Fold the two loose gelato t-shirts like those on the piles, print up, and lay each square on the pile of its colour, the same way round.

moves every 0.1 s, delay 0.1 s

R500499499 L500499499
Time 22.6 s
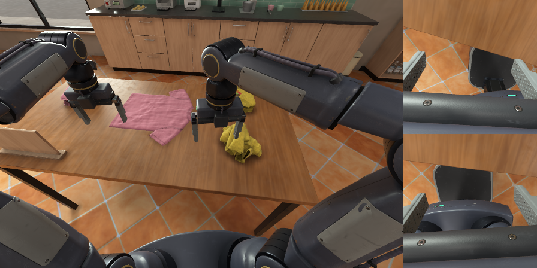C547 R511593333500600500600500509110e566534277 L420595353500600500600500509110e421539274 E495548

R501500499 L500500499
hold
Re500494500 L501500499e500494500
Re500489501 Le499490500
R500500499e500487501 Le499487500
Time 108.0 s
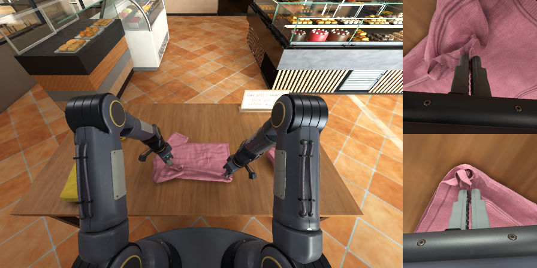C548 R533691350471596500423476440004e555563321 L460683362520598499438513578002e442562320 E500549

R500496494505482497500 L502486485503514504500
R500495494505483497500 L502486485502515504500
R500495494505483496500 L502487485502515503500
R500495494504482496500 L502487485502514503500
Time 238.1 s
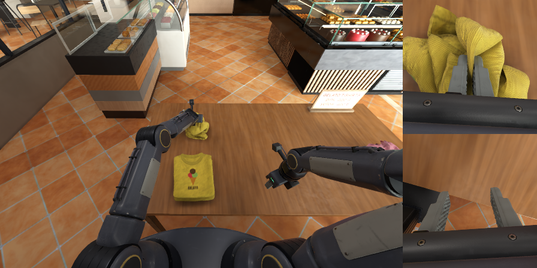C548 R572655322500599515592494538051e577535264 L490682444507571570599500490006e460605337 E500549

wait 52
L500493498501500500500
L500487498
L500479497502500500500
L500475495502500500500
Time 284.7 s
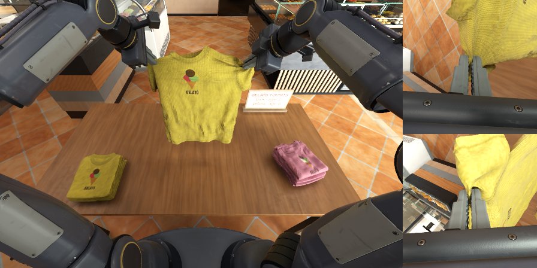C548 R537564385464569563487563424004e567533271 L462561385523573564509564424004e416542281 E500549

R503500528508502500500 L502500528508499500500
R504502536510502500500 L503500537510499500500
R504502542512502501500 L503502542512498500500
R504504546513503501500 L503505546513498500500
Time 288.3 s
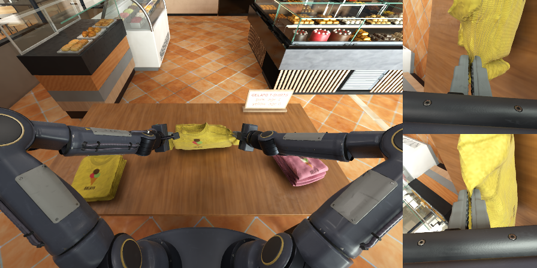C548 R540649380465562571485571431004e603563295 L465648377522566571510571431003e408556298 E500549

R500532462491498499500 L499533460491501500500
R500531463490498499500 L500532462490501500500
R500532462489498499500 L500533461489501501500
R500532462488498499500 L500533460488501501500
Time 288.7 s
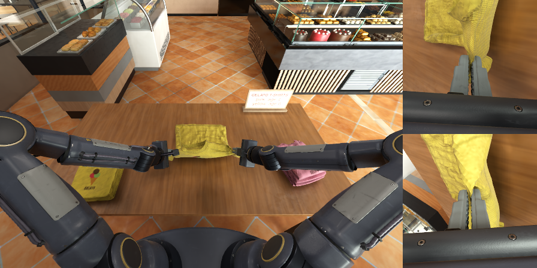C548 R540662365464570561488561422004e607567295 L465661362523575562509562422003e404560300 E500549

R501532462488498499500 L500533461488502500500
R501531462488498500500 L500533460488502500500e499513513
R500530462488498500500 L500531460488501500500e500513513
R500529461487497499500 L500529459487501501500e502512513
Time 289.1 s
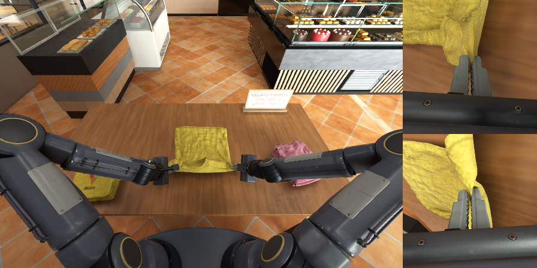C548 R540676349462580547490548413004e608570298 L465675346524584548507548413003e403566304 E500549

R500527460486497499500 L499528459485502501500
R501521465487498499500 L500523465487502500500
R500517470489498499500 L500519470489501500500
R500513477491498499500 L500514476491501500500
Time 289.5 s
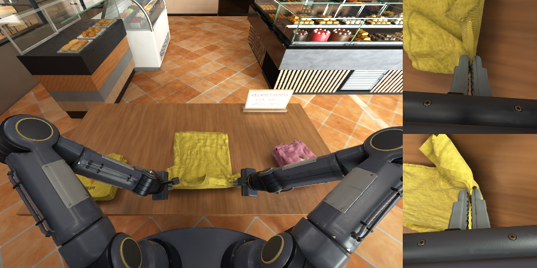C548 R540687334461587531494531405004e606572302 L465687330524592531504531405003e403571309 E500549

R500509483494499500500 L500509482493501500500
R501505491497499500500 L500504490
R501502496
hold
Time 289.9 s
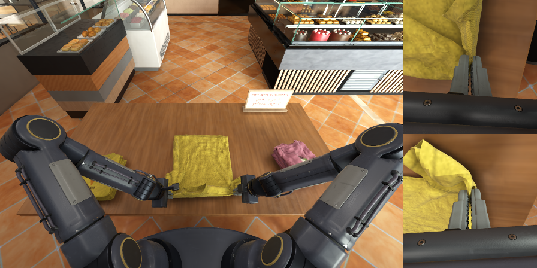C548 R540691327461589522496522403004e604573304 L465691323525594522504522403003e403573312 E500549

R500499499
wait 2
L499500499
R499500499
hold
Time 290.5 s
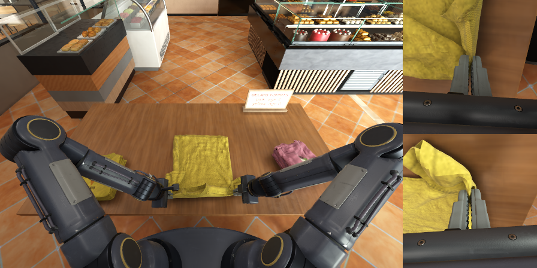C548 R540691327461590522496522403004e604573304 L465691323525594522504522403003e403573312 E500549

hold
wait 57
R500499499499500500510 L499500499499500500510
R500499499499500500505 L499500499499500500505
R500500500500500500511 L500500499500500500511
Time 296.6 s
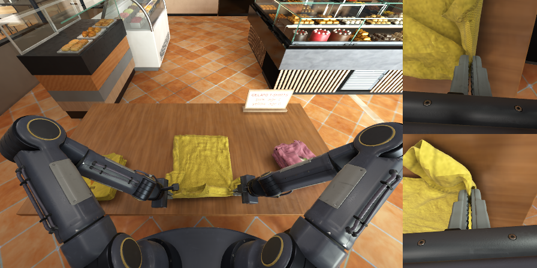C548 R540691327461590521496521402008e603572305 L465691323525594522504521402003e403573312 E500549

hold
R500499499
R500499499
hold
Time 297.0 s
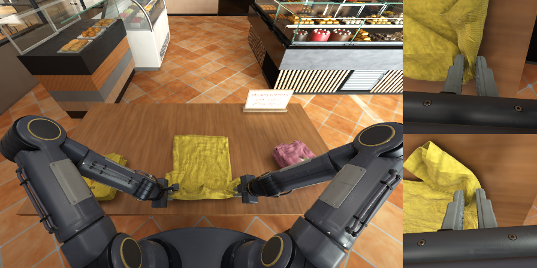C548 R540691327461590521496521402015e603572305 L465691323525594522504522402014e403574312 E500549

hold
R500499499500500500507 L500499500500500500508
hold
hold
hold
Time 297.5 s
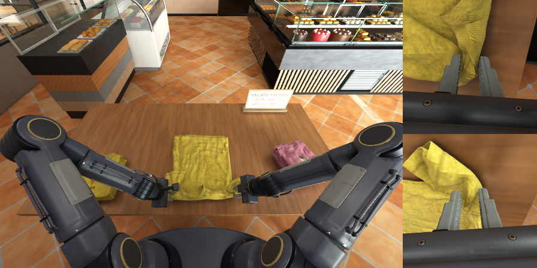C548 R540691327461590521496521402022e603572305 L465691323525594522504521402022e404573312 E500549

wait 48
R500498498499500499500 L499498497498501501500
R500493497496499499500 L500493496496501501500
R500489497495499500500 L500490496495501500497
R499489498495499500500 L500490496494501500508
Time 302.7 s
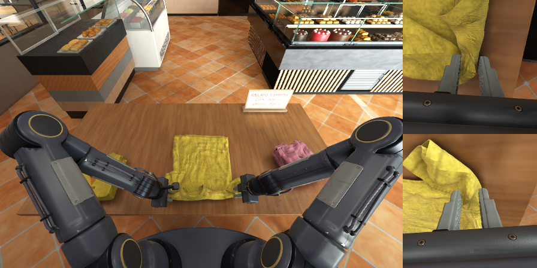C548 R540689326461591518497518402022e600569305 L465690322524595518503518402022e407570311 E500549

R499491498495499500500 L501491498495501500500
R499492499495499500500 L504494497495501499500e540476501
R499492499496499500500 L503497493493501499500
R499492498496499500500 L502494496494500500500
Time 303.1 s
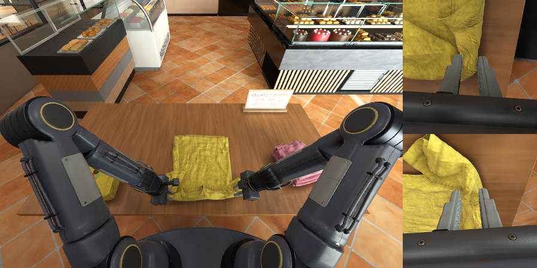C548 R539686326461591511498511401022e588560306 L466687321525596509501510400020e419559310 E500549

R498491500495499500497 L504486508498500499500e582474491
R493486505493499500500 L508482514497500498500e580481486
R487483510492498500500 L512481515493501498496e568490487
R483484514491498499500 L514485516490501499500
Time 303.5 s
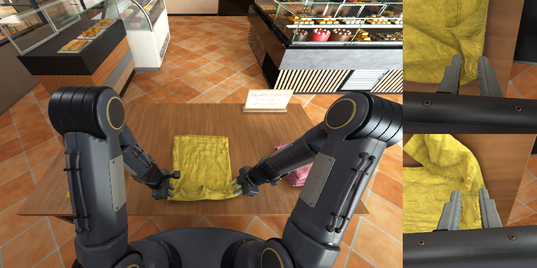C548 R537681328461592503500503400019e575553307 L468681324528596503501503400020e450549307 E500549

R481488517491498499493 L516488518490501499491
R480494519491498500500 L518493520491501499500
R479498520491498500496 L520498521491502499494
R480504520492499500500 L520505521492502499500
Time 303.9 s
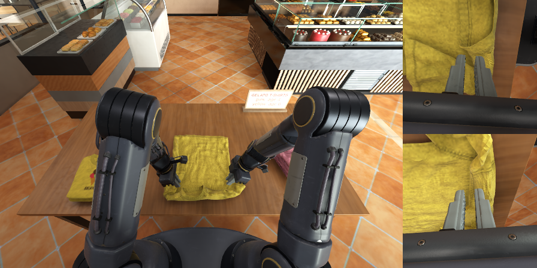C548 R530677335461592489503489401006e559551309 L475677332529595490499489401006e469550306 E500549

R481509520493499500495 L518509520492501499495
R483513517494499501500 L516512518494500499500
R485513515495499501500 L514513515495501499500
R488511511496499500500 L511512511496501499500
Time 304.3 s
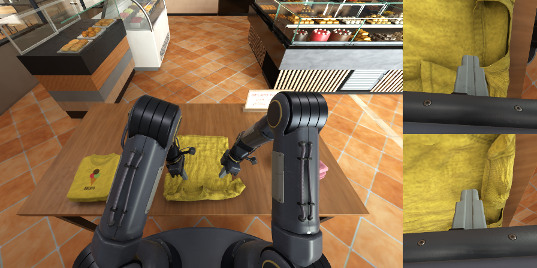C548 R522681343461590479504479402000e550558317 L483681341529593479498479402000e477559312 E500549

R493508507498499500500 L507508507
R497504503 L502504502499500500500
hold
hold
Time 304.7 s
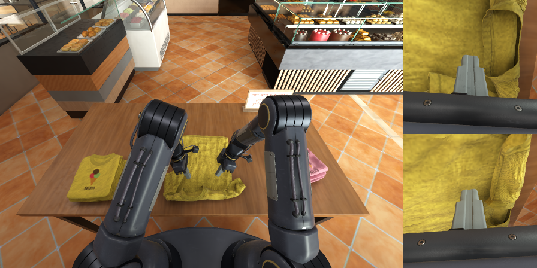C548 R520684346462589476506476403000e547564321 L485685343529592475497475403000e479565316 E500549

R499500499 L500500500
R498502499 L499502500
R498506498499500500500 L499505499
R497510497 L497510498499500500500
R495513496498500500500 L497514497498500500500
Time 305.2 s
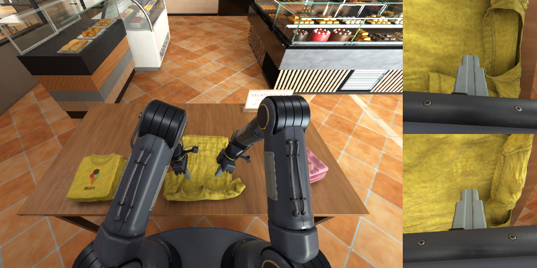C548 R519686346461589476505476403000e547565322 L485686343529592475497475403000e479566317 E500549

R493517495498499500500 L495517496498500500500
R493518492497499500500 L494517493498500500500
R494514486 L493514488498500500500
R496509481499500500500 L493509482
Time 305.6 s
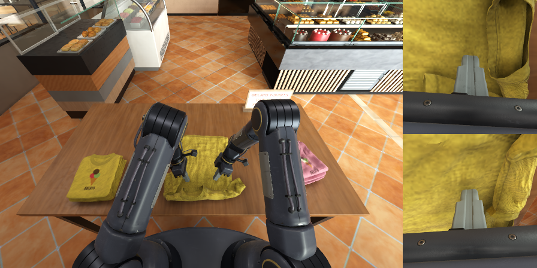C548 R517692344462588472506472404000e545570326 L483692342529592472497472404000e479571320 E500549

R497504477 L495504477499501500500
R499501477499500500500 L497501476499501500500
R499500477498500500500 L498500476498500500500
R500500476498499500500 L498500475498500500500
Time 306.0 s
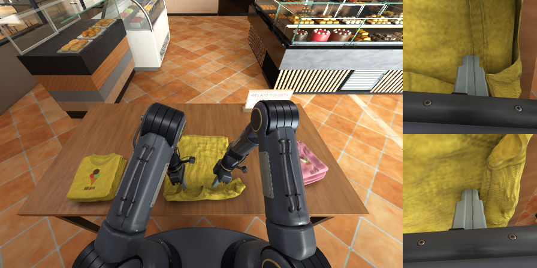C548 R516695334462587470506471405000e546570326 L481695333529591470496470405000e477570321 E500549

R500500476498499500500 L498500475497500500500
R500499475497500500500 L498499475497501500500
R499499475497500500500 L499499475e495497499
R499499474498499500500 L499499475498500500500
